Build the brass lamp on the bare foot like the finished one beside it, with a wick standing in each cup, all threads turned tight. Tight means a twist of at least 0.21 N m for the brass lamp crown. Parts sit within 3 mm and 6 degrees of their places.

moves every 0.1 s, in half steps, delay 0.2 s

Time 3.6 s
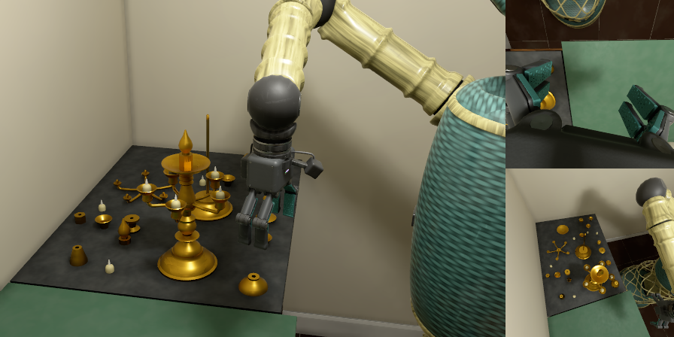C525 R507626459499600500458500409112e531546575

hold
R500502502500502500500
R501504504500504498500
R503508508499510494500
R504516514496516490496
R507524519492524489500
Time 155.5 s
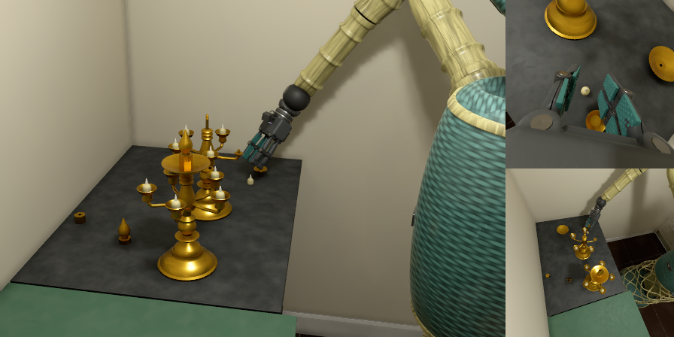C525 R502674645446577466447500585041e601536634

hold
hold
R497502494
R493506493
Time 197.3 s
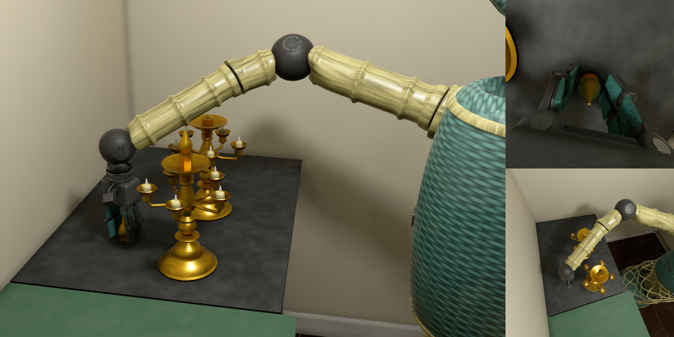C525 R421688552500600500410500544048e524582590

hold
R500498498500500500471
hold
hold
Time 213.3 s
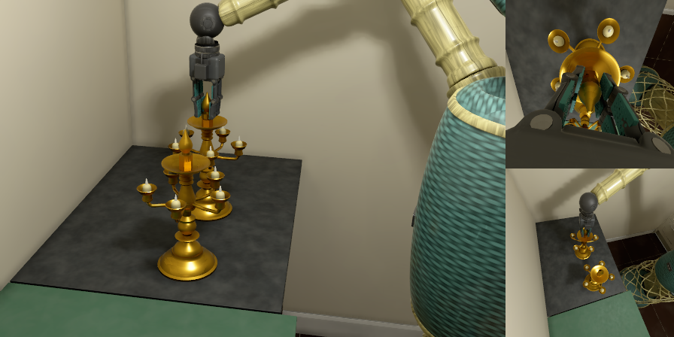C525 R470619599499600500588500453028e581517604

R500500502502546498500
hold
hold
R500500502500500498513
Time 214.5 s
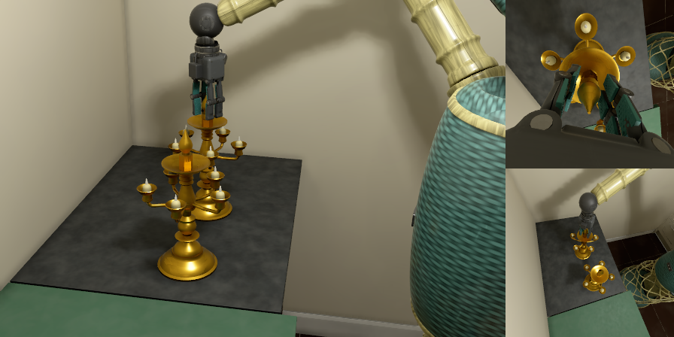C525 R470619599500600500574500433041e580515602

R500500498498398500500
R502500498500396500500
R500500498500396502500
R500500498498396500500
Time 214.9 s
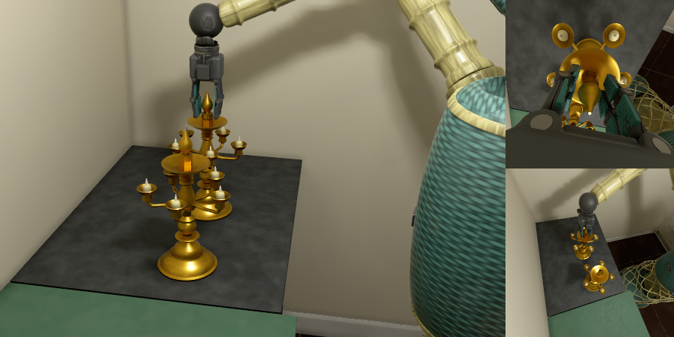C525 R470620599500600500600500508041e582525616

R500500500498396500500
R498500500498396500500
R500500500500396500500
R500500498500396500500
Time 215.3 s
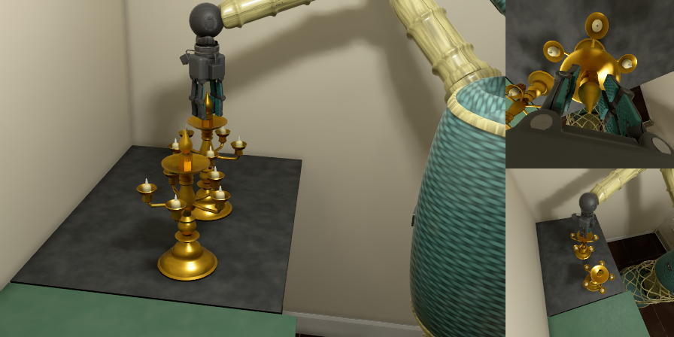C525 R470620599500600500564500577041e584535625

R502500498498396500500
R500500498498396500500
R500500500500396500500
R500500498500396500500
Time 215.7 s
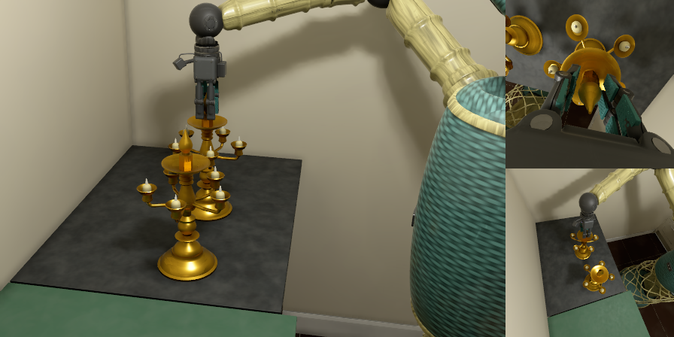C525 R470619599500600500501500600041e584541629

R500500498498396500500
R500500498498396500500
R500500498498396500500
R500500498500396500500
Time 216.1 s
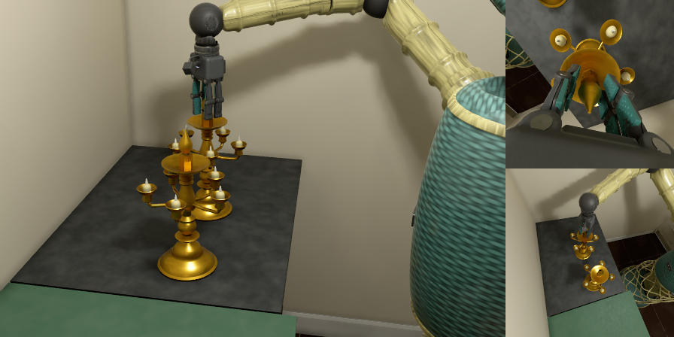C525 R470620599500600500422500563041e583550635

R500500500500396500500
R500498498500394500500
R500500498498396500500
R500500498498398500500
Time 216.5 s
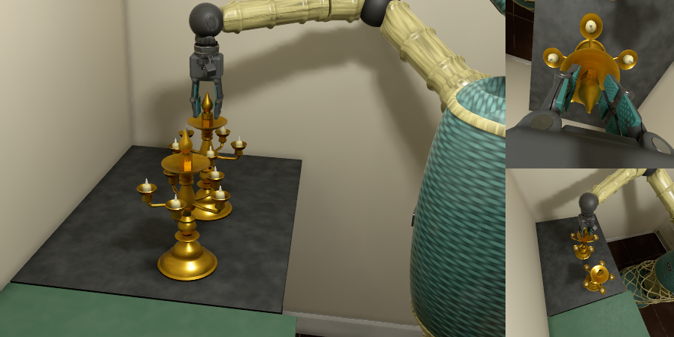C525 R470619599500600500401500489041e583556638

R500500500500408500500
R500500500500424500500
R500500498500454500500
R500500498500484500500
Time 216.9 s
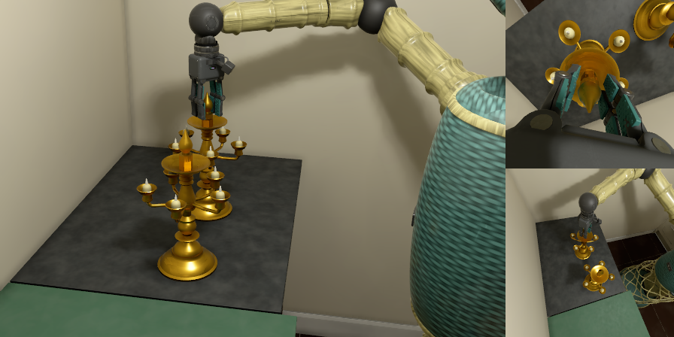C525 R470620599500600500430500428041e582561640

hold
R502498498500500500478
hold
R500500500
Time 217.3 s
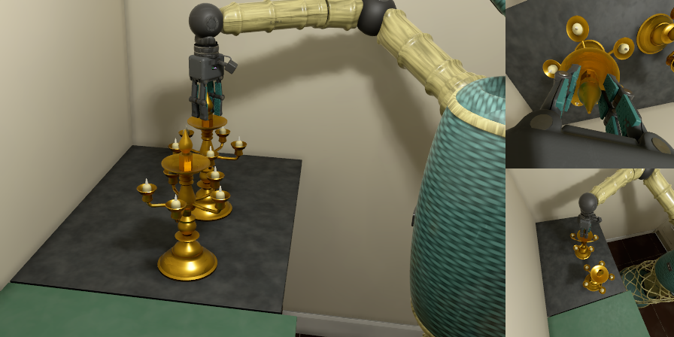C525 R470620599500600500436500423039e582561640

hold
R500500498500502500500
R500500498500524500500
R500500498500552500500
R500500500502576500500
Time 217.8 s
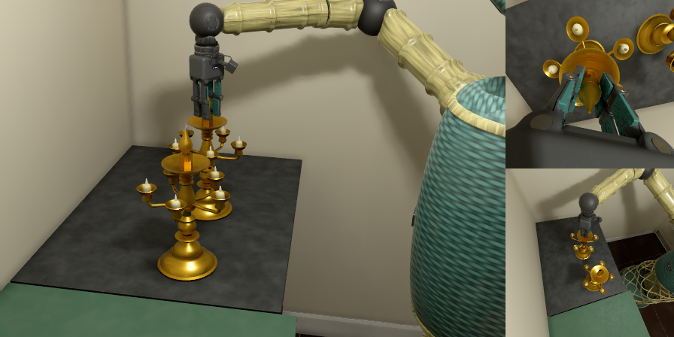C525 R470619599500600500434500425028e583561640

R500500500502594500500
R500500500502602500500
R500500500502604498500
R500500500502604498500
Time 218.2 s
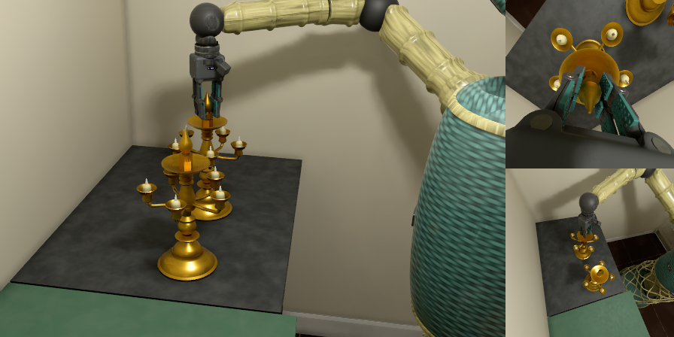C525 R470619599500600500403499477028e583556638

R500500500502604498500
R500500500500606498500
R500500500500606498500
R500500500500604498500
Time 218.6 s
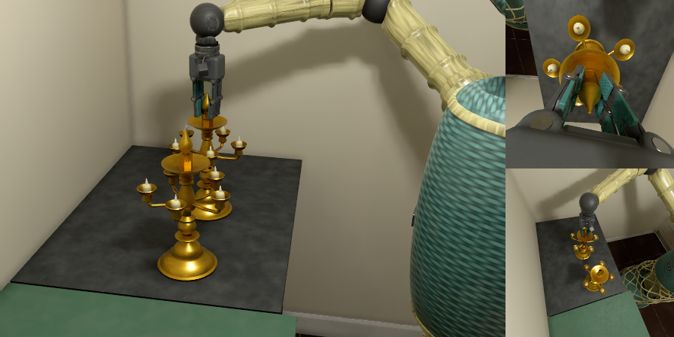C525 R470620599499600500415499553028e584550635

R502500500500604498500
R502500500500604498500
R502500500500604498500
R502500500500604498500
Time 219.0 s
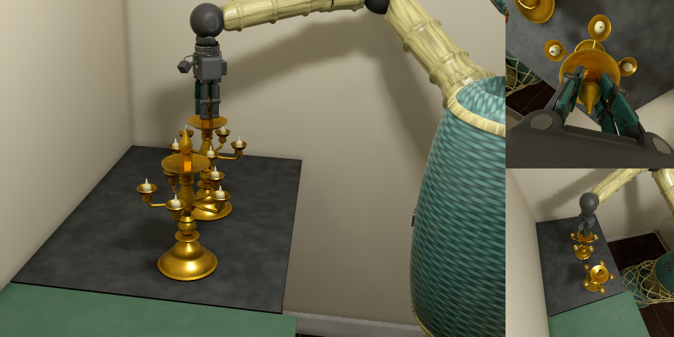C525 R470620599499600500478500598028e584543631

R502500500500604498500
R502500500500606498500
R502500500502604498500
R502500500502604500500
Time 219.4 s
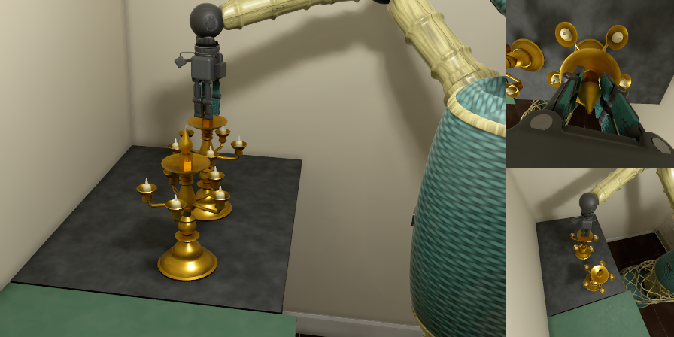C525 R470620599500600500554500584028e584535625

R500500500502604498500
R502500500502604498500
R500500500502604498500
R502500500502606498500
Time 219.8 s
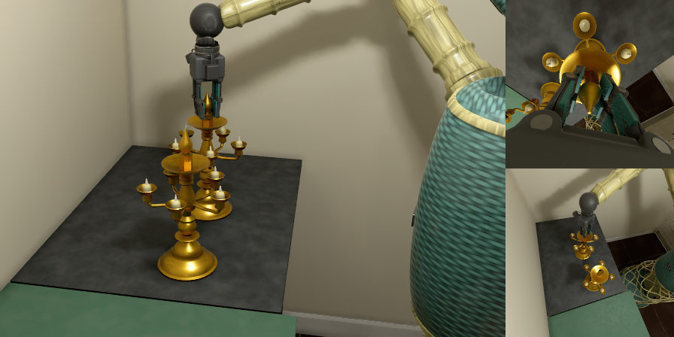C525 R470620599499600499598501520028e583527617

R500500500502604498500
R500500500502592498500
R500500500502576498500
R500500500502546498500
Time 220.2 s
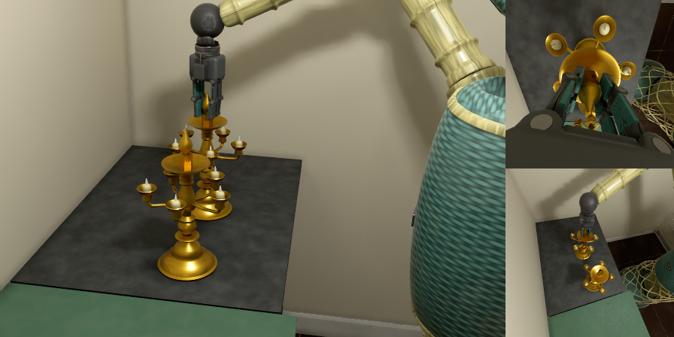C525 R470620599499600499584501445028e581518607

R500500500502516498500
hold
hold
R500500500500500498513
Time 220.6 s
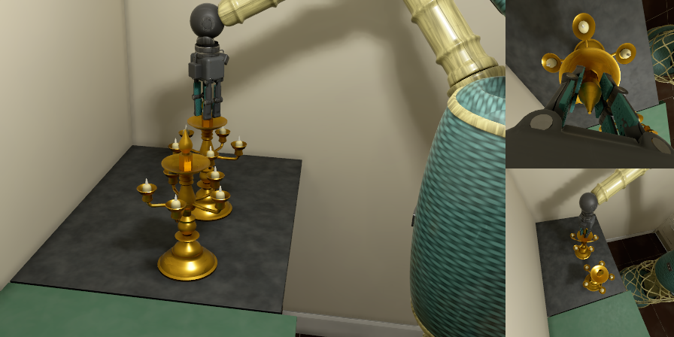C525 R470620599499600500565500424028e580516603

hold
hold
hold
R500500498500488500500
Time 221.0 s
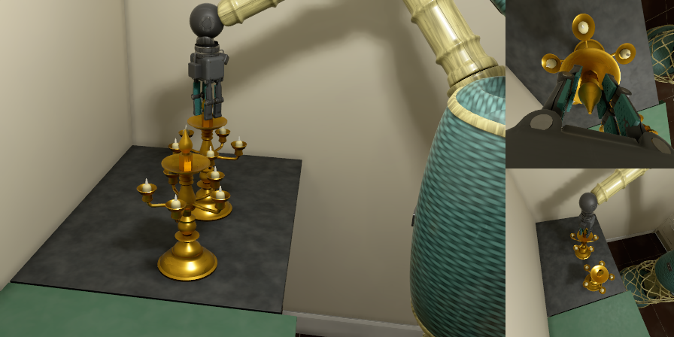C525 R470620599500600500565500424041e580516603

R500500498500462500500
R502500500500436500500
R502500502500414500500
R500500500498400500500
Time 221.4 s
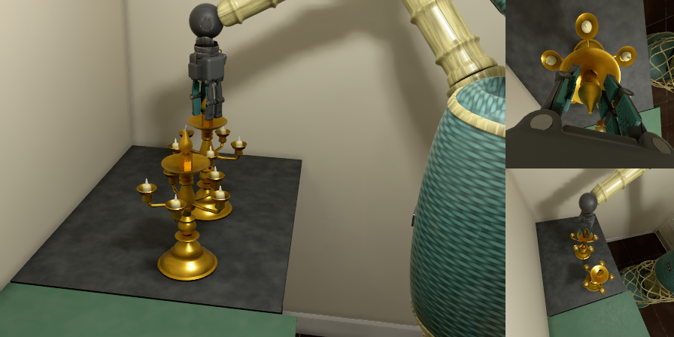C525 R470620599500600500574500433041e580517605

R500500498498396500500
R500500498500396500500e508536539
R500500498500396500500
R500500498498396500500
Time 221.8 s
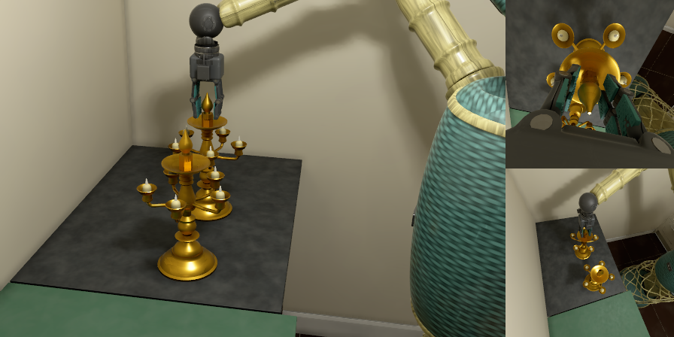C525 R470620599500600500600500508041e583527618

R500500500498396500500
R500500500498396500500
R500500498498396500500
R500500498500396500500
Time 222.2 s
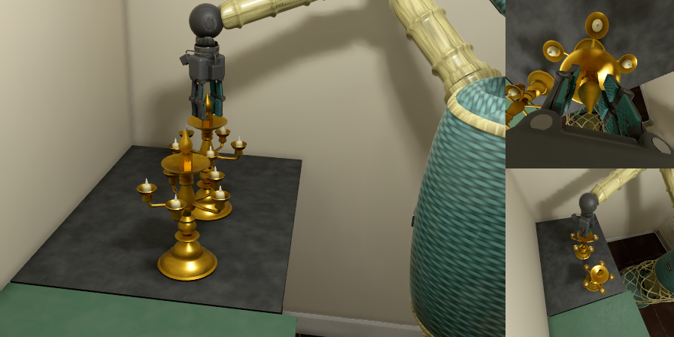C525 R470620599500600500564500577041e584536626

R500500498500396502500
R500500498498396500500
R500500498498396500500
R500500500500396500500
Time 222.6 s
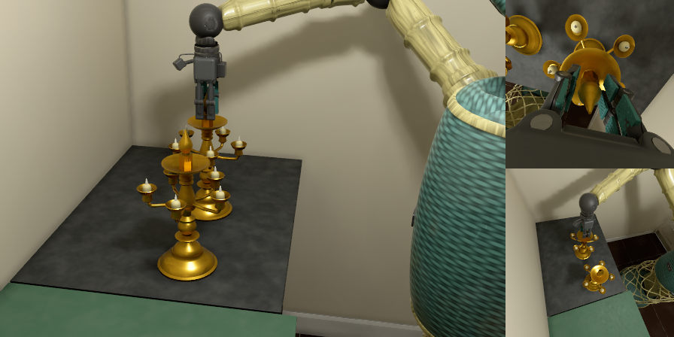C525 R470620599500600500490500600041e584544631

R500500500500396500500
R500500498500396500500
R500500498498396500500
R502500498498396500500
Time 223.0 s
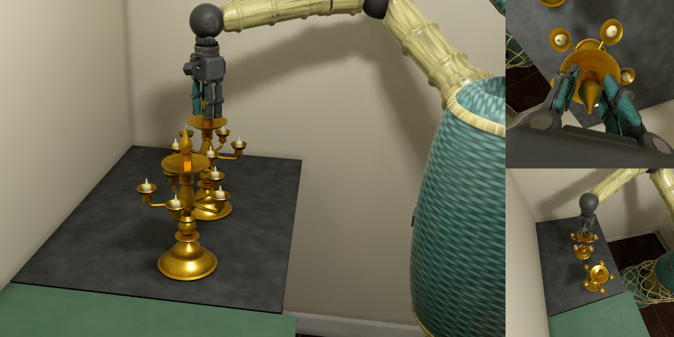C525 R470620599500600500422500563041e583551635

R500500500500396500500
R500500498500398500500
R498500498500396500500
R500500498500400500500
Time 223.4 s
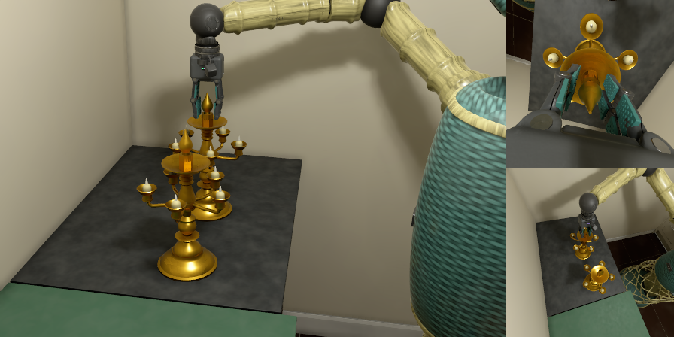C525 R470620599500600500401500489041e583557638

R502498500500416500500
R500500500500440500500
R500500498500470500500
hold
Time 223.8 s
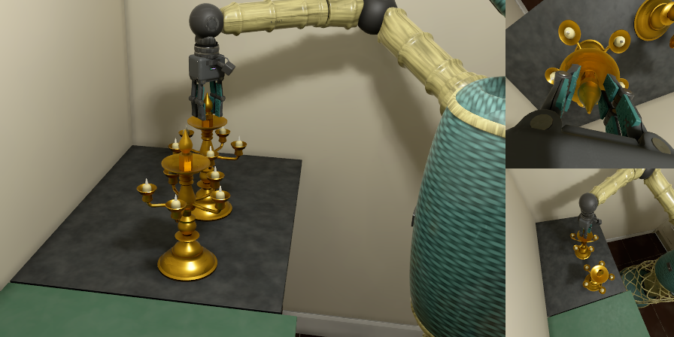C525 R470620599500600500430500429041e582561640

hold
R500498498500500500478
hold
hold
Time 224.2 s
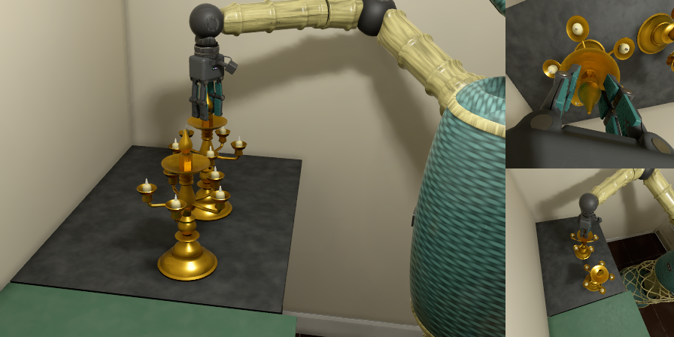C525 R470620599500600500436500423041e582562640

R500500498
R500500498500510500500
R500500498500538500500
R500500498500566500500
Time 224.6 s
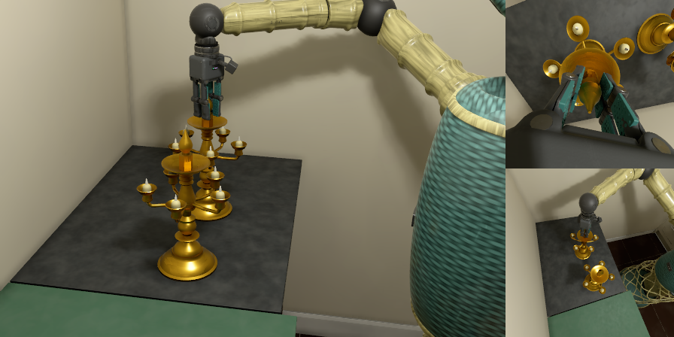C525 R470620599500600500436500423028e582562640

R500500498500586500500
R500500498500598500500
R500500498500602500500
R500500498502604500500
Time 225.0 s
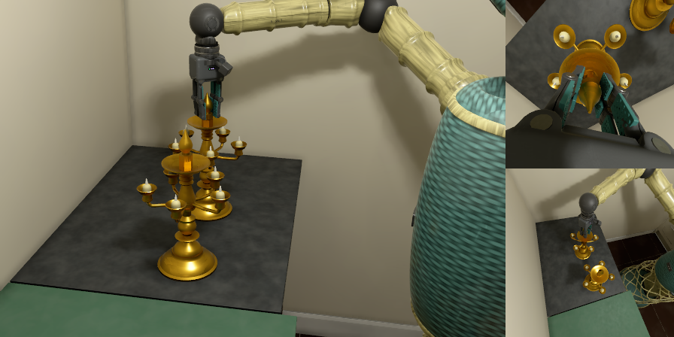C525 R470620599500600500405500467028e583557638

R500500498502606498500
R500500498500606498500
R500500498500604500500
R500500500500604498500
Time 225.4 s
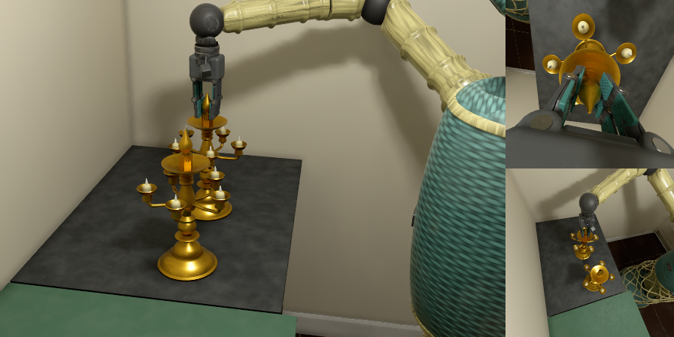C525 R470620599500600500411500545028e584551635

R500500500502604498500
R500500498502604498500
R500500498502606500500
R500500500502606500500
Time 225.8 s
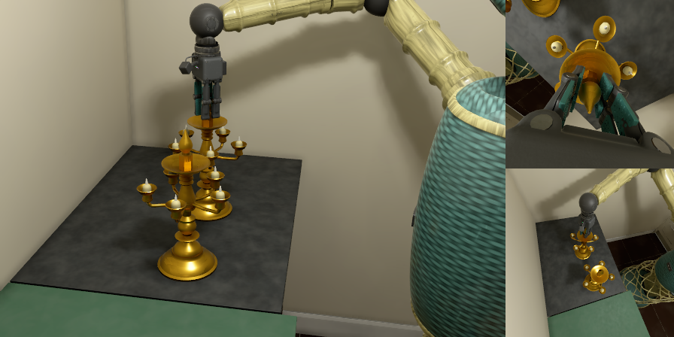C525 R470620599500600500468500595028e584544631

R500500500502604500500
R500500500502604500500
R500500500502604498500
R500500500502604498500
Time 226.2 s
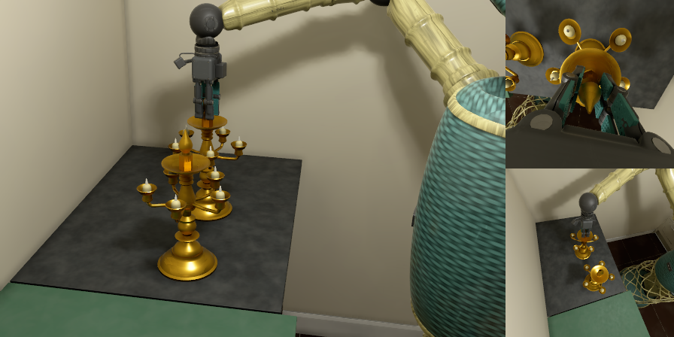C525 R470620599499600499546501589028e584537626

R500500500504604497500
R500500500504604497500
R500500500502604498500
R502500500502604498500
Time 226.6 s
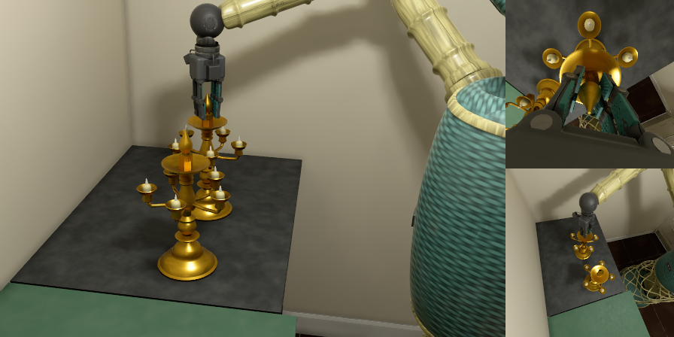C525 R470620599499600500596501530028e583528618

R502500500502604498500
R500500500502598498500
R500500500500584498500
R500500500500562498500
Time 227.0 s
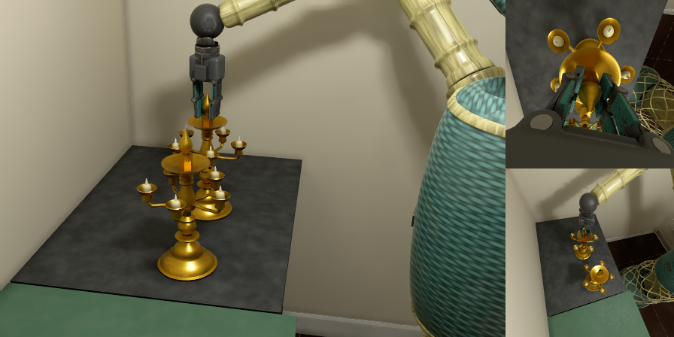C525 R470620599499600500588501453028e581519608

R500500500500532498500
hold
hold
R500500500500500500513
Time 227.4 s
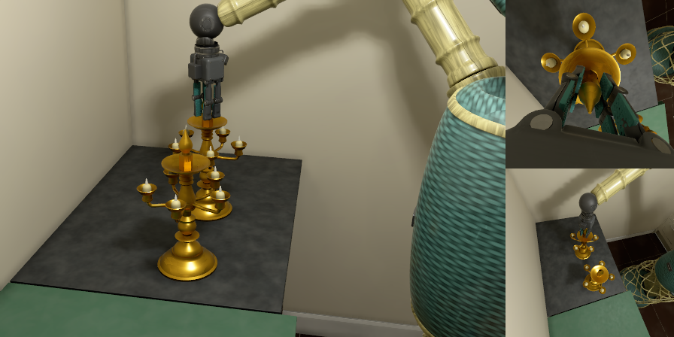C525 R470620599500600500565500424028e580516603

hold
hold
hold
R500500498500496500500
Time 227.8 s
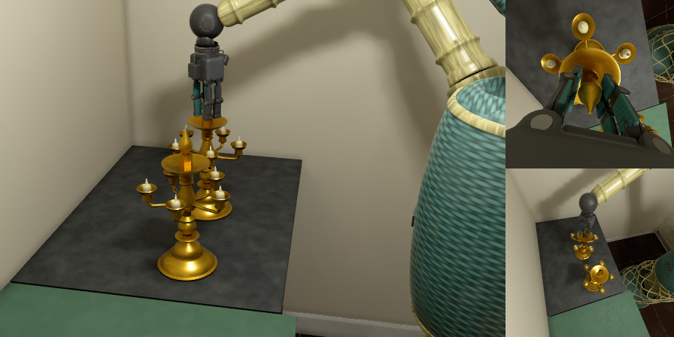C525 R470620599500600500565500424041e580516603

R500500498500476500500
R500500500500448500500
R502500502500422500500
R502500500500406500500
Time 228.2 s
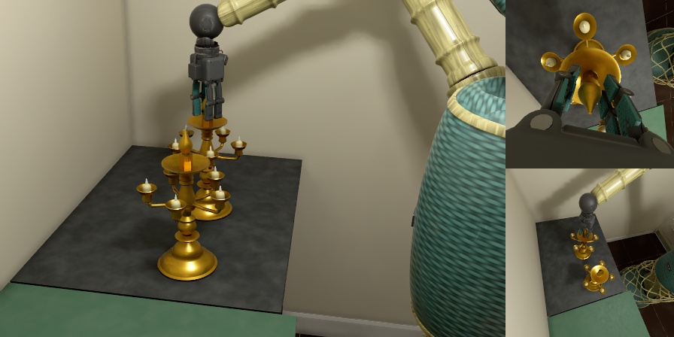C525 R470620599500600500574500433041e581518607

R500500498500398500500
R498500498498396500500
R500500498498396500500
R500500500500396500500
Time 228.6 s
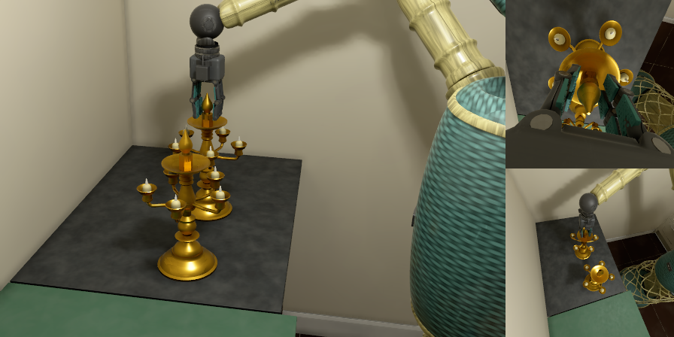C525 R470620599500600500600500498041e583527617

R500500498500396500500
R500500498498398500500
R500500498498396500500
R500500500498396500500
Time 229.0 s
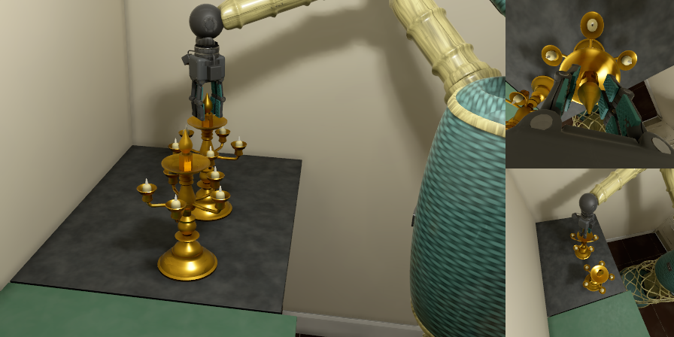C525 R470620599500600500571500570041e584536625

R500500498500396500500
R500500498500396500500
R502500498498396500500
R500498500498396500500
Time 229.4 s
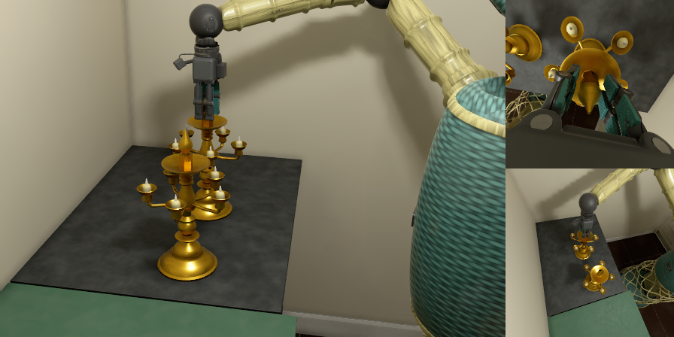C525 R470620599500600500501500600041e584544631

R500500500500396500500
R500500498500394500500
R499500496498394500500
R500500498498396500500
